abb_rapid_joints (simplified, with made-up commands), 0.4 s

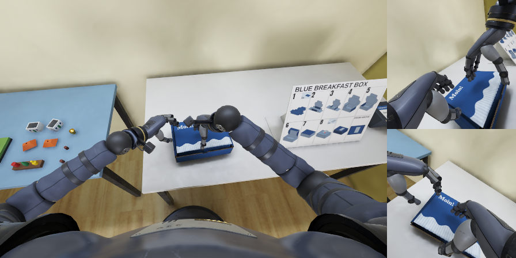R joints 26 23 -49 115 25 -86 50, 434 -23 154, -22 17 -96, 96 21 -18, 85, tips 15 -3 124, 21 97 125, 4 97 125, -13 97 121, -28 97 106. L joints 10 45 -42 117 29 -30 36, 458 84 152, 15 -49 -86, -88 34 -34, 50, tips 15 -14 124, 21 -79 125, 4 -80 125, -13 -80 122, -27 -82 109. Torso joints 809. Base. Head 0 58. Camera 119 0 725, 53 0 -85, 0 -100 0
T_ROB_R: MoveAbsJ [26.1,22.5,-49.1,115.0,24.8,-86.1,49.6], v10, fine, tool0;
T_ROB_R: g_MoveTo 84.7;
T_ROB_R: Set_thumb [15.1,-3.0,124.2];
T_ROB_R: Set_index [21.1,96.5,125.1];
T_ROB_R: Set_middle [3.8,96.8,125.4];
T_ROB_R: Set_ring [-12.9,97.1,121.3];
T_ROB_R: Set_little [-27.6,97.1,106.1];
T_ROB_L: MoveAbsJ [10.0,44.9,-42.3,116.6,29.4,-29.6,36.2], v10, fine, tool0;
T_ROB_L: g_MoveTo 50.1;
T_ROB_L: Set_thumb [14.8,-14.4,124.2];
T_ROB_L: Set_index [21.5,-79.0,125.5];
T_ROB_L: Set_middle [3.6,-79.9,125.1];
T_ROB_L: Set_ring [-12.8,-80.0,121.7];
T_ROB_L: Set_little [-27.3,-81.9,109.0];
Set_torso [808.8];
Set_base [0.0,0.0,0.0];
Set_head [0.1,58.3];

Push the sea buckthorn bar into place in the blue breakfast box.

T_ROB_R: MoveAbsJ [24.3,23.5,-49.8,115.6,21.6,-82.4,49.7], v20, fine, tool0;
T_ROB_R: Set_thumb [15.3,-2.9,124.1];
T_ROB_R: Set_index [21.0,96.3,125.1];
T_ROB_R: Set_middle [3.4,96.4,125.1];
T_ROB_R: Set_ring [-13.0,97.8,121.8];
T_ROB_R: Set_little [-27.2,96.7,106.4];
T_ROB_L: MoveAbsJ [24.8,48.4,-55.8,108.5,45.6,-21.2,23.4], v150, fine, tool0;
T_ROB_L: g_MoveTo 38.3;
T_ROB_L: Set_thumb [15.4,-22.1,123.7];
T_ROB_L: Set_index [21.0,-75.0,125.0];
T_ROB_L: Set_middle [3.6,-77.4,125.1];
T_ROB_L: Set_ring [-12.8,-75.0,121.7];
T_ROB_L: Set_little [-27.3,-76.9,109.0];
